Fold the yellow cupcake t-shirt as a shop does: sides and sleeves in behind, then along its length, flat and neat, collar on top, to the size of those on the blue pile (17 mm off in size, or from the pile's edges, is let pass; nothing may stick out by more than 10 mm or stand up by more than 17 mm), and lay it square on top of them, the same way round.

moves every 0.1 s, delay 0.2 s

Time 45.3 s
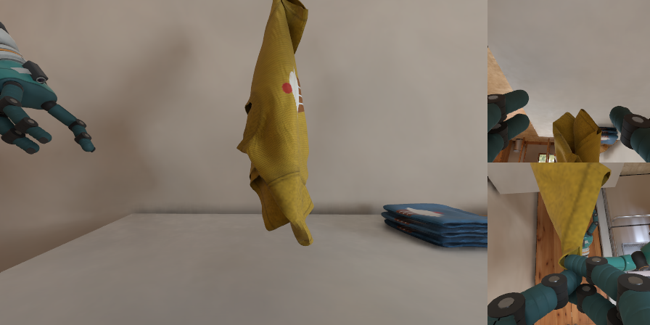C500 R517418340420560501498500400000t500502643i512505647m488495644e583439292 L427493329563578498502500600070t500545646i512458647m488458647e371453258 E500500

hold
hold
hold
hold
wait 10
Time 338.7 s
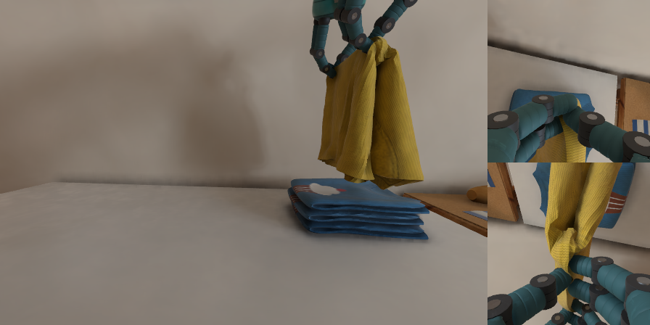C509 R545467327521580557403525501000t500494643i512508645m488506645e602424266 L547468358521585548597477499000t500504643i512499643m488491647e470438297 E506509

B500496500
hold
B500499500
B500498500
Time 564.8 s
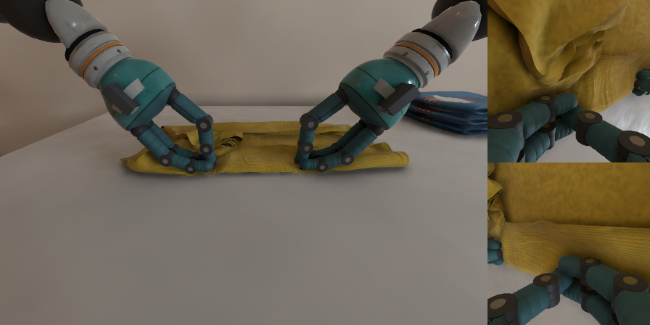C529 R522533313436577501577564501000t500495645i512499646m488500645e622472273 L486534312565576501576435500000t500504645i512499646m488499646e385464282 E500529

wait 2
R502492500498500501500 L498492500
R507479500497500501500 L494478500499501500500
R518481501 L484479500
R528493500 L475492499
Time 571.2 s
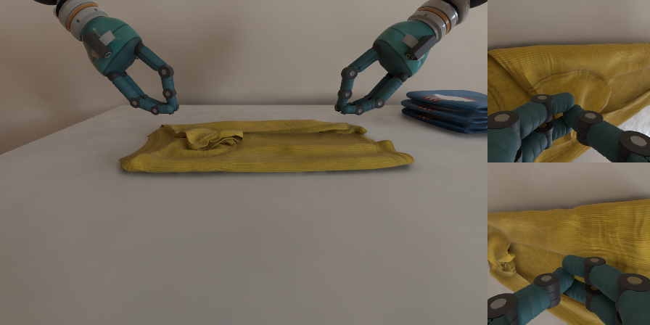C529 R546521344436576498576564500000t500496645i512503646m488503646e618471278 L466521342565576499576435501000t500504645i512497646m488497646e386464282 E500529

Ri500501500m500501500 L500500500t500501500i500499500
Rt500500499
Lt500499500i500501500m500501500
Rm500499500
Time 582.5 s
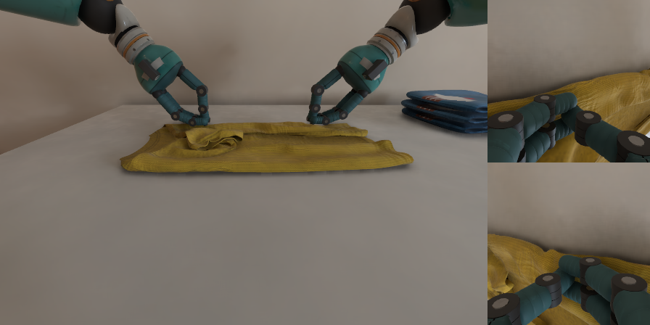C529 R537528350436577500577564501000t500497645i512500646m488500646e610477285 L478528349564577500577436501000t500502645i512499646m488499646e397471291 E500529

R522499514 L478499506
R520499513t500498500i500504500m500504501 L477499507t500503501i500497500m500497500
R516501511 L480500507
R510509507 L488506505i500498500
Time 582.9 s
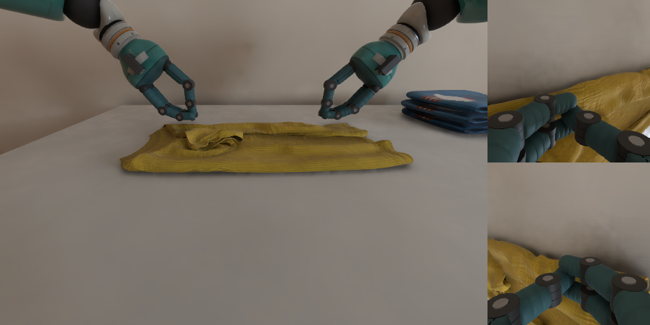C529 R545527355436577500577564500000t500497645i512500646m488500646e610476285 L471527351565576500576435500000t500502645i512498646m488499646e394471289 E500529

R503516501 L495512501t500498499i500502499m500502499
R500515494t500501500i500501500m500502500 L500514498t500499500i500501500m500501500
R500509490t500503499i500496499m500498499 L500512496t500497499i500503499m500503499
R500506488t500507497i500492498m500494498e510498491 L500509492t500494498i500506498m500505498
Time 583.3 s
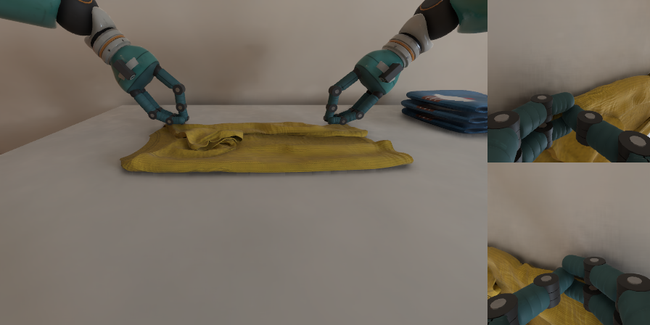C529 R548531356436577499577564500000t500496645i512503646m488502646e608478286 L466530352565576499576435500000t500503645i512496646m488497646e393472288 E500529

R500505488t500510496i500490497m500491497 L500507490t500490496i500509497m500508497
R500504492t500510495i500490496 L500504494t500490495i500509496
hold
Lm500507497
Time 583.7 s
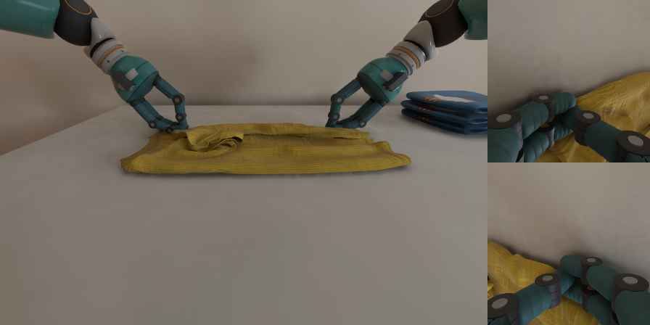C529 R548533352436577500577564501000t500497645i512501646m488499646e612478283 L466533349565576500576435500000t500502645i512498646m488499646e392474287 E500529

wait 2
R500503500 L500504499
R500506500 L500506500
R500507499 L500507500
R500508499 L501508499
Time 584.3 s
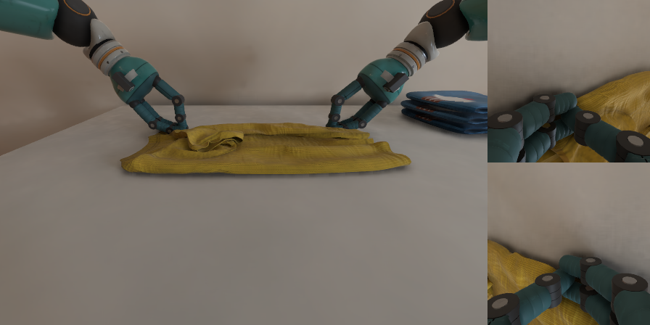C529 R548534352436577500577564501000t500496645i512500646m488499646e612479282 L466534349565576500576435500000t500502645i512498646m488500646e391474286 E500529

R499508500499500500500 L501508499
R499509500 L501509499i500507497
hold
L501510500
R499509500
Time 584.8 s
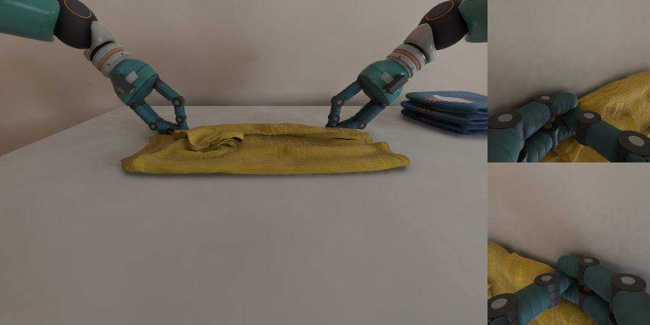C529 R548534352436577500577564501000t500495645i512498646m488497645e612479282 L466534349565576500576435500000t500503645i512499646m488502645e392475287 E500529

Ri500494497
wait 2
R499500499 L502502499
R498491498 L502494498
R498482498 L502487497
R497478498 L503481496
R495484498 L503482495
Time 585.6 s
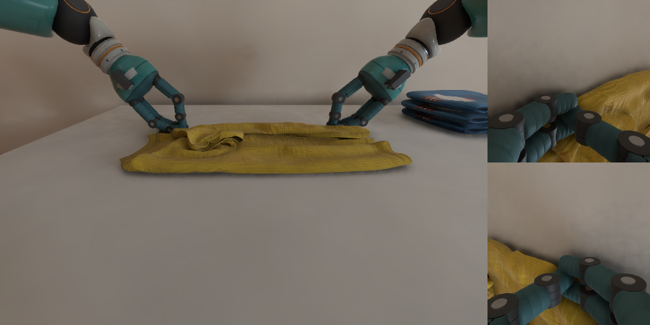C529 R548531351436577499577564500000t500496645i512499646m488499646e612478282 L466532348564577499577436500000t500502645i512499646m488500646e391474286 E500529

R493491499499500500500 L504487494500499501500
R488494499 L507491492
R482495498 L511492490
R476496497t500499501i500504501m500505501 L514494487t500503501i500497501m500497501
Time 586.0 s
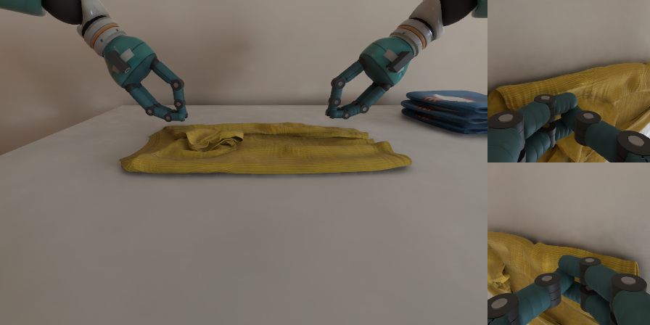C529 R545525350436577499577564500000t500496645i512500646m488499646e613475282 L468525346564577500577436501000t500502645i512499646m488499646e390470285 E500529

R471496498 L517495485
R466497498t500498500i500504500 L519496483i500498500
R464499499e486498511 L520496483m500499500
R463499499i500502500m500503500 L521498482m500498500
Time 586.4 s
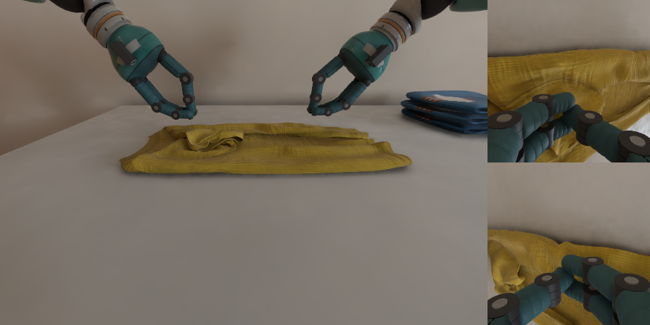C529 R534523349436577499577564500000t500496645i512502647m488502646e610475284 L475523340564577500577436501000t500504645i512497647m488497647e389468285 E500529

R465499499t500500499i500501500m500501500 L521499483
R467500499i500500499 L519499484t500501500
R472501499t500501499 L517500486m500499500e504495503
R483500499t500501500 L510500492
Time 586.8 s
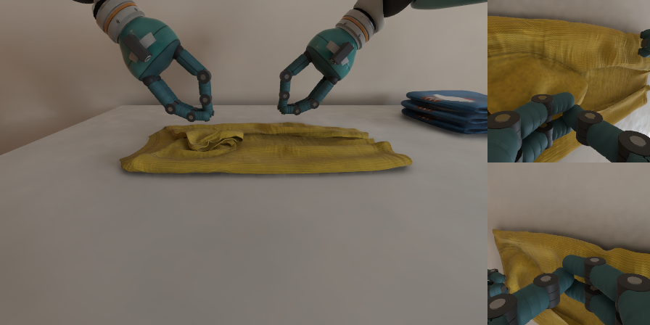C529 R519522349436577499577564500000t500496644i512503646m488502646e603474290 L484522333564577500577436501000t500504645i512497646m488497646e389466285 E500529

Lt500501500
hold
hold
Rt500500499m500501500 Lt500501500
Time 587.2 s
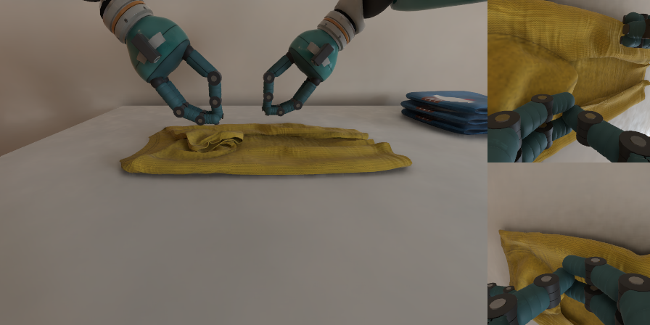C529 R512523348436577499577564500000t500496644i512503645m488502646e599475292 L487522330564577500577436501000t500503644i512497646m488497646e391465286 E500529

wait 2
Rt500499500i500500501m500502501
Lm500499500
Lt500501500
Ri500501500
R497501502 L503500500
R491502507 L509501500t500501500
R486504510 L514502501
R486508509501501500500 L515503502
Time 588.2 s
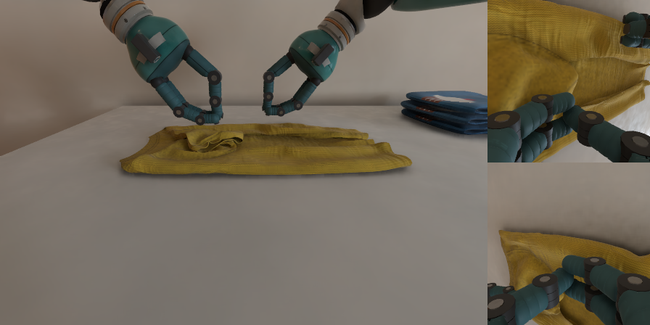C529 R512523349436577499577564500000t500496644i512503646m488503646e599475292 L488522330564577500577436501000t500504644i512497646m488497646e391465286 E500529

R489512506t500499500 L512506502t500501500
R494516502 L509512501m500498501
R498518497 L506516501i500499500
R500514491t500501500i500498500m500499500 L503517501
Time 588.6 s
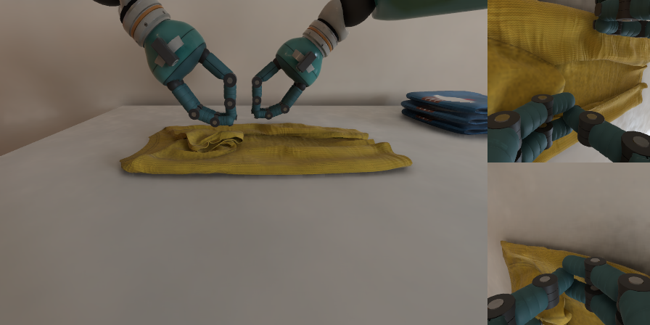C529 R507526352436577500577564500000t500495644i512503646m488503646e593477295 L494523330564577500577436501000t500504644i512497646m488497646e395467289 E500529

R500508489t500504499i500495499m500496499 L501515501t500499500i500501500m500500501
R500503493t500509497i500492498m500493498 Lt500496499i500503499m500503499
Rt500510496i500491497m500493497 L501502500501501499500t500492497i500507498m500506498
Rm500493497 Lt500491496i500507497m500507497
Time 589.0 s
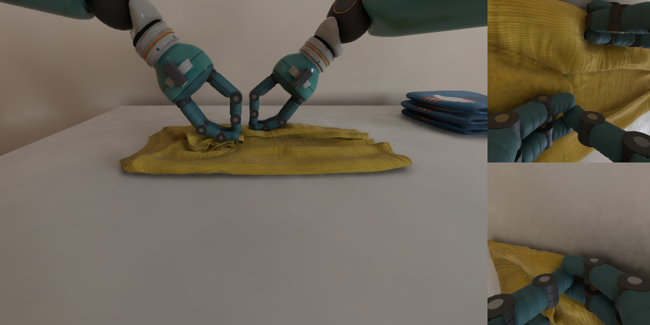C529 R506532349436577500577564500000t500495644i512502646m488502646e594480294 L495530331564577500577436501000t500504643i512497646m488497646e397471290 E500529

Rm500493497 L500500500500500500500t500491496i500507497
R500501499t500509496 L500501500m500507497
R500504499 L500503499i500507497
R500506500t500510496i500491496m500492497 L500506500t500491496
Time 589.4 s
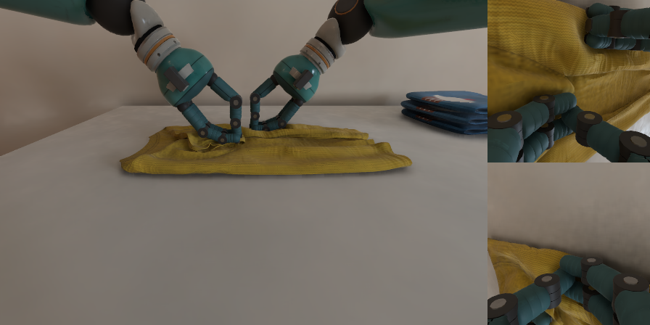C529 R506532349436577500577564500000t500497644i512501646m488501646e594480293 L495531331564576500576436500000t500502644i512498646m488498646e397471290 E500529

R500506500 L500507500m500508497
R500506500 L500507500
R499507500 L500507500t500491496m500507497
R499508500 L500507500
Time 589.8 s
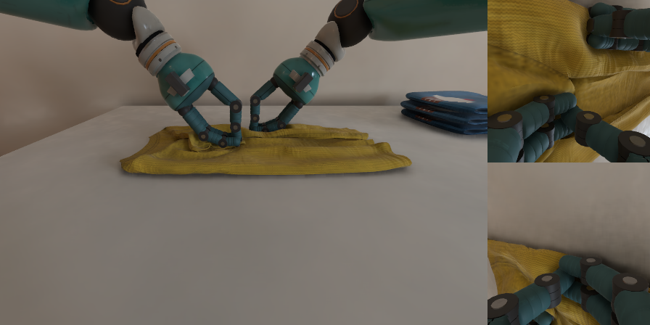C529 R506533349436577500577564500000t500496645i512500646m488499646e594481293 L495533331564576500576436500000t500502644i512498646m488499646e397472291 E500529

R500509500 L500507500
L500508500
R499509500 L500508500
R499510500 L500508500
Li500506497
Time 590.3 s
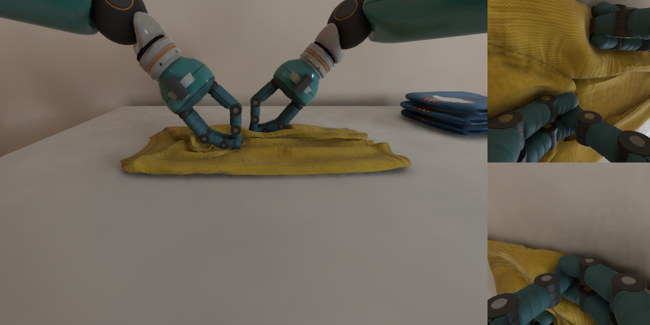C529 R506534349436576501576564500000t500496645i512499646m488498645e594482294 L495534331564577500577436500000t500503645i512499646m488501646e397473291 E500529

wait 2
R499508500 L500507500
R499501500 L500501500
R500494500499499500500 L500495500
R501486500 L499488499
R503480499 L498483499
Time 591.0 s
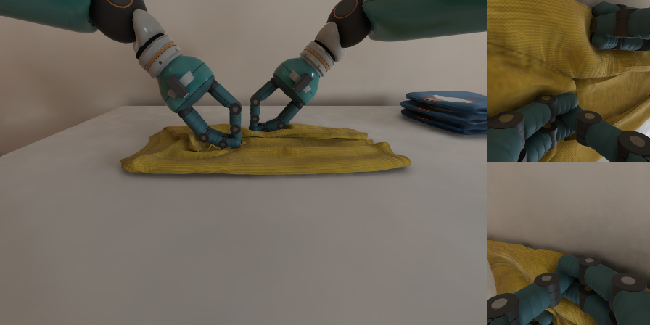C529 R506533349436577500577564500000t500496645i512499646m488499646e594481294 L495533331564577500577436500000t500503645i512499646m488500646e397472291 E500529

R507479497i500492496 L497483498
R512482495 L495487497
R519485492 L492493496499500500500
R525487489t500498500i500503500m500504500 L488497495
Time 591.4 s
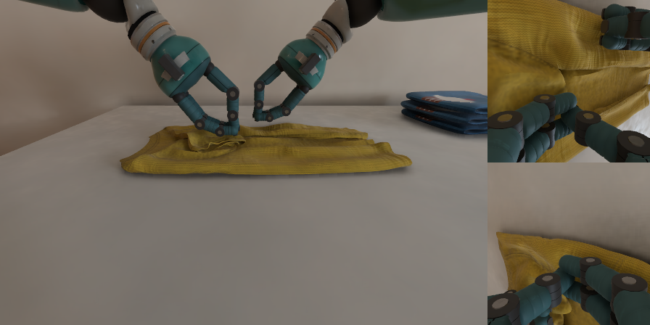C529 R509525348436577500577564500000t500497645i512500646m488500646e596478293 L494526330564577500577436500000t500502644i512498646m488499646e396469290 E500529

R527488488i500504500 L483500492t500503501i500498500m500497500
R526489488 L481500491
R524490488t500501500i500500499m500501500 L484502493m500498500
R523491488t500502500 L490504495t500501500i500501500m500501500
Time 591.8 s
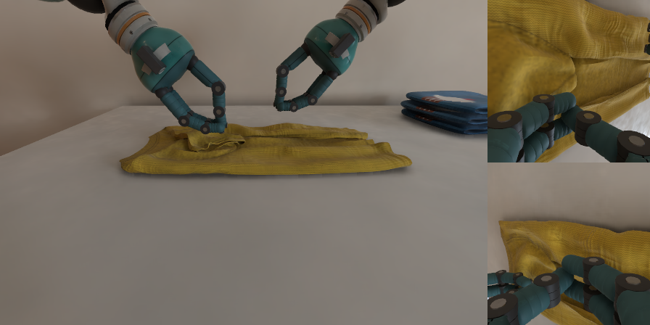C529 R519519343436577500577564500000t500496645i512503646m488502646e605474288 L488525327564577500577436500000t500503645i512497646m488497646e391468287 E500529

R521494489m500499500e517490487 L495509497i500501500m500501500
R519494490t500500499m500501500e515492487 L498514499
R517495492t500499500i500499500m500501500e512495489 L499517499i500500499m500499500
R515497493 L499514500t500494498i500505498m500505498
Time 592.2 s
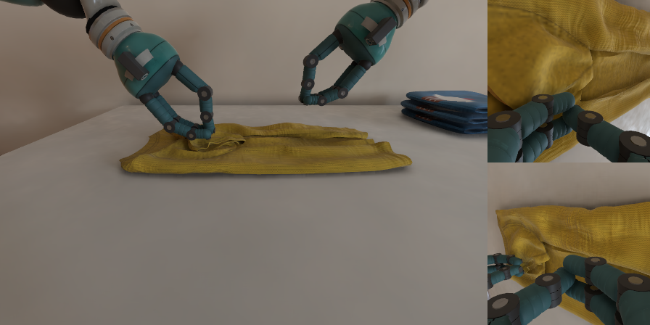C529 R529515339436577500577564500000t500497645i512504646m488503646e614470282 L484527325564577499577436500000t500504644i512497646m488497646e387468283 E500529

R508500496t500500499m500501500 L499510500t500490496i500508497m500508497
R502499499t500500499 Lt500490496i500508497m500509497
hold
Rm500500501
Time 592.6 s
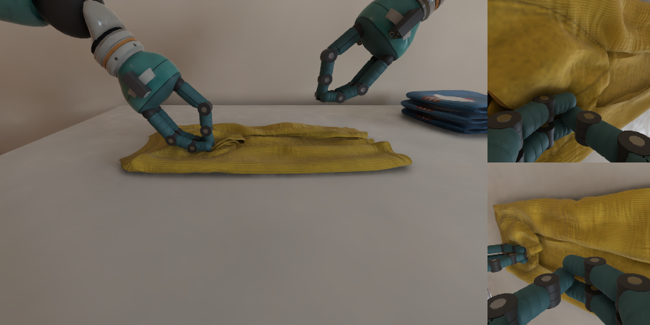C529 R534514336436577500577564500000t500496644i512503646m488503646e618469277 L484532325564577499577436500000t500502644i512498646m488498646e387471283 E500529

R500500500 Lm500507496
Rm500501500 L501503500
Rm500501500 L500506500
L500506500
L500507500
hold
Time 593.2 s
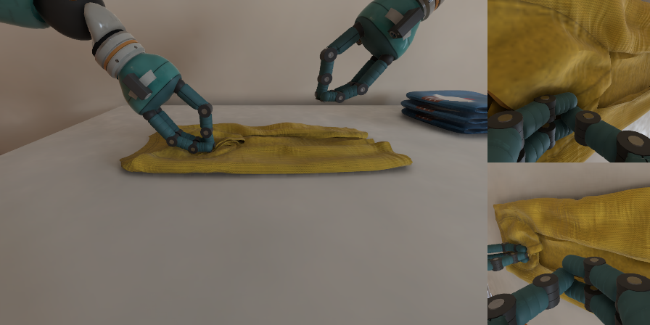C529 R534514336436577500577564500000t500496644i512503646m488502645e618469278 L484533325564577500577436500000t500502645i512499646m488499646e387471283 E500529

L500508500i500506497
L501508500
Rm500502501 L501508500
Rt500499500
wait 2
R502499500500496499500 L501505500
R504498500501493498500i500501500 L501501500
